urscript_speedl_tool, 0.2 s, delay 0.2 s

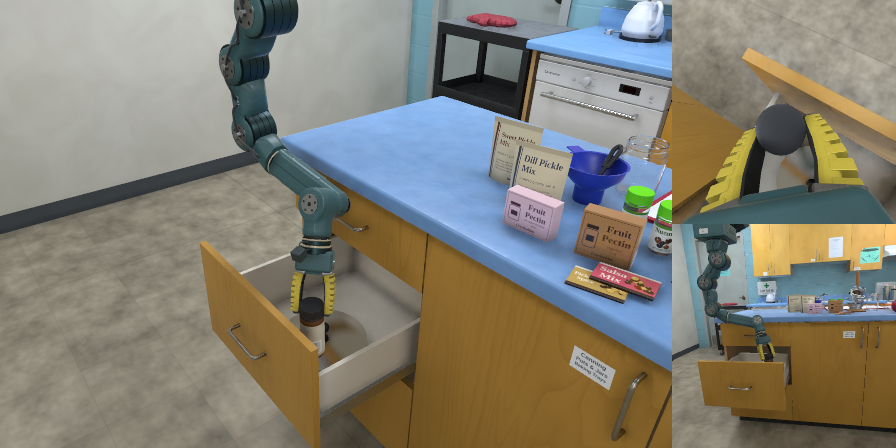R -53 758 941, -6 90 -44, -99 0 15, 51. Base. Camera 1024, 0 50 87, 100 0 0

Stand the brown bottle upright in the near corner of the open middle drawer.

speedl(in_tool([0.000, 0.000, 0.000, 0.00, 0.00, 0.00]), a=5)
rq_move(141)
set_base([0.000, 0.000, 0.00])
